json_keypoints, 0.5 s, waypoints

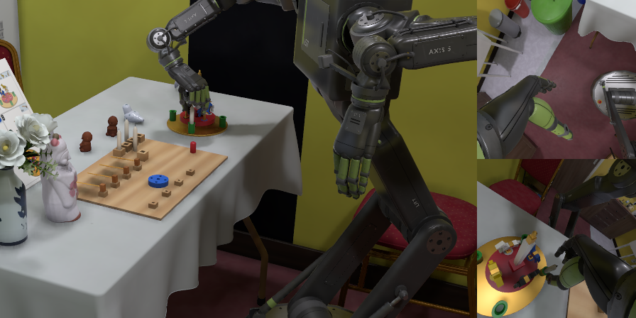R 283 -438 823, -5 -4 -100, -77 64 2, 26, tips 15 18 124, 15 75 126, 6 44 74, -10 41 65, -22 39 59. L 141 430 1030, -47 -32 -83, -68 -47 56, 96, tips 15 12 123, 21 -106 124, 4 -106 125, -13 -107 122, -28 -104 102. Base. Camera 721 1685 1635, -24 -88 -41, -97 24 6
{"right": {"points": [289.0, -433.7, 942.3, 300.4, -453.1, 822.2, 264.8, -423.4, 823.0], "thumb": [15.3, 18.1, 124.2], "index": [15.3, 75.2, 125.5], "middle": [6.5, 43.7, 73.9], "ring": [-9.7, 40.6, 65.4], "little": [-21.6, 38.6, 59.1]}, "left": {"points": [196.7, 467.8, 1128.6, 101.5, 402.2, 1062.3, 180.1, 456.9, 996.8], "thumb": [15.1, 12.0, 123.1], "index": [21.1, -105.7, 124.2], "middle": [4.0, -106.2, 125.3], "ring": [-12.5, -106.9, 121.5], "little": [-28.1, -104.4, 102.2]}, "base": [0.0, 0.0, 0.000]}

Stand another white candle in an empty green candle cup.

{"right": {"points": [320.7, -418.4, 978.0, 332.2, -437.7, 857.9, 296.6, -408.0, 858.7], "thumb": [14.8, 17.8, 124.3], "index": [15.2, 75.0, 125.5], "middle": [6.5, 43.7, 74.0], "ring": [-9.7, 40.5, 65.4], "little": [-21.3, 38.6, 58.9]}, "left": {"points": [196.3, 467.8, 1128.6, 101.0, 402.1, 1062.4, 179.6, 456.7, 996.9]}, "base": [0.1, 0.1, 0.000]}
